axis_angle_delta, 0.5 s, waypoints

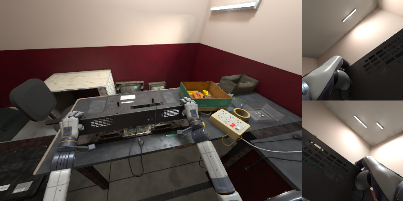R 583 -306 158, 95 -1 -32, 32 -1 95, 0, tips 18 50 117, 22 60 124, 5 60 125, -12 54 121, -27 58 109. L 585 286 163, 94 0 -34, -34 0 -94, 0, tips 16 -43 121, 21 -55 124, 6 -54 125, -12 -57 121, -28 -52 109. Base. Camera 136 -17 582, 76 -15 -63, -19 -98 0

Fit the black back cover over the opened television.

right position: -1.6 0.1 -5.7; rotation: -0.76 -0.41 0.51 0.6; thumb: 0.0 1.9 -1.1; index: -0.2 -3.0 -1.7; middle: -0.1 -2.1 -1.3; ring: 0.1 -0.3 -0.1
left position: -1.5 -0.2 -5.7; rotation: -0.20 -0.98 0.00 1.0; thumb: 0.5 -3.4 -2.0; index: -0.2 2.9 -1.7; middle: 0.0 1.7 -1.1; ring: 0.1 1.0 -0.5; little: 0.0 0.0 0.0
base: 0.0 0.0 0.0
